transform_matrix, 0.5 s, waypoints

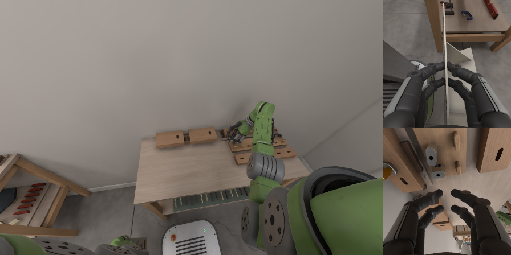R 531 -335 953, 7 44 -90, -98 19 2, 15, tips 19 -15 147, 18 16 146, -18 16 146, -18 -15 147. L -34 345 553, -70 3 -71, 6 100 -2, 0, tips 19 3 145, 18 -9 145, -18 -9 145, -18 4 145. Base. Camera 109 -14 1592, 65 -11 -75, -17 -98 0
right matrix: -0.182 -0.981 0.067 0.531 -0.877 0.193 0.439 -0.335 -0.444 0.021 -0.896 0.953; gripper: 0.015; thumb: 0.019 -0.015 0.147; index: 0.018 0.016 0.146; middle: -0.018 0.016 0.146; ring: -0.018 -0.015 0.147
left matrix: -0.708 0.062 -0.703 -0.034 0.055 0.998 0.032 0.345 0.704 -0.016 -0.710 0.553; gripper: 0.000; thumb: 0.019 0.003 0.145; index: 0.018 -0.009 0.145; middle: -0.018 -0.009 0.145; ring: -0.018 0.004 0.145
base: 0.000 0.000 0.000

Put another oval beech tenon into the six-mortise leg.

right matrix: -0.029 -0.999 0.024 0.497 -0.860 0.037 0.508 -0.409 -0.509 -0.005 -0.861 0.937; middle: -0.018 0.015 0.147; ring: -0.018 -0.016 0.147
left matrix: -0.708 0.062 -0.703 -0.034 0.053 0.998 0.034 0.345 0.704 -0.013 -0.710 0.554; thumb: 0.019 -0.022 0.128; index: 0.018 0.029 0.117; middle: -0.018 0.029 0.117; ring: -0.018 -0.027 0.125
